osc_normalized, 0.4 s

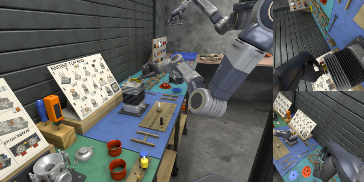R 458 -442 466, -6 17 -98, 94 34 0, 12, tips 17 28 106, 18 66 108, 7 44 74, -10 41 66, -21 39 59. L 571 -56 196, 82 40 -41, -44 90 0, 0, tips 15 -38 124, 16 -59 125, 6 -44 65, -10 -41 57, -21 -41 52. Base. Camera 231 735 457, 39 -84 -37, -91 -41 -4

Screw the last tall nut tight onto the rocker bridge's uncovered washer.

[0.000, 0.000, 0.000, 0.000, 0.000, 0.000, 0.74, 0.000, 0.000, 0.000, 0.000, 0.000, 0.000, 0.000, 0.000, 0.000, 0.000, 0.000, 0.000, 0.000, 0.000, 0.000, -0.008, -0.001, 0.005, -0.004, 0.004, -0.427, 1.00, 0.000, 0.000, 0.000, 0.003, 0.008, -0.001, 0.000, -0.004, -0.009, -0.003, -0.010, -0.006, 0.000, 0.000, 0.000, 0.000, 0.000, 0.000]
